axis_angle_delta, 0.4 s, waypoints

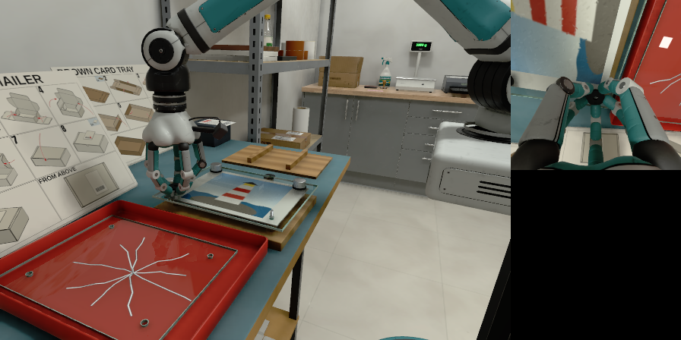R 600 338 62, 0 0 -100, 63 77 0, 23, tips 0 -20 146, 19 -7 145, 11 15 146, -12 16 145, -20 -7 146. Base. Camera 168 779 315, 46 -82 -34, -87 -50 3

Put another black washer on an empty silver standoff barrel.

position: 0.0 0.0 -0.2; gripper: 0.9; thumb: 0.0 0.5 -0.2; index: -0.7 0.0 -0.3; middle: -0.5 -0.4 -0.3; ring: 0.4 -0.4 -0.2; little: 0.7 0.1 -0.3
base: 0.0 0.0 0.0
